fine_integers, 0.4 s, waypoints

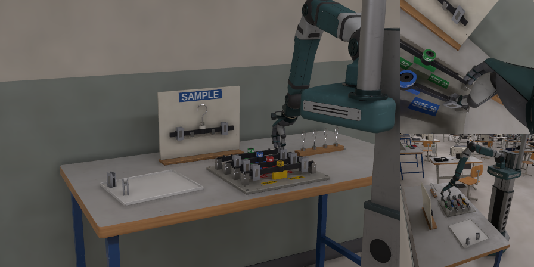R 606 -218 83, -1 1 -100, 92 -40 -1, 44, tips 15 17 124, 21 77 126, 4 76 125. Base. Camera -753 1174 593, 79 -57 -23, -59 -80 -1
60643,-21808,8290,-26147,-17184,100,4420,1467,1713,12379,2115,7671,12588,390,7594,12525,0,0,0

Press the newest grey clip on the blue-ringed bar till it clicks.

60406,-21459,9710,-26201,-17248,5,4455,1547,1758,12438,2206,7707,12571,394,7600,12521,-14,0,10
